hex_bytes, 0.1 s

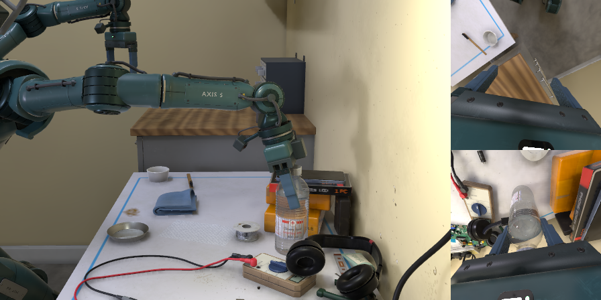R 140 336 935, 30 95 -9, 25 1 97, 58. L -326 139 1567, 0 100 0, -71 0 70, 110. Camera 456, 0 25 97, 100 1 0

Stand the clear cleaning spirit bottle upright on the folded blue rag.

800800800800800800812800800800800800800000
